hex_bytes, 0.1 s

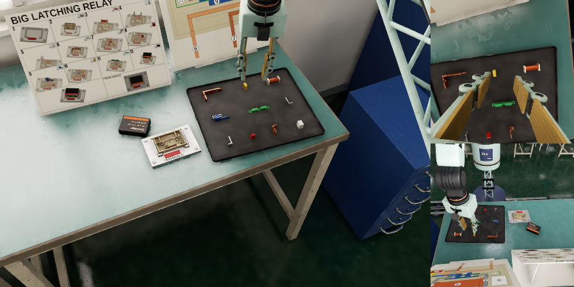R 141 892 936, -1 100 -1, 100 1 3, 54. Camera 975, 2 81 59, 100 -2 0

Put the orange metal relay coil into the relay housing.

88D8E17FE801802717B10
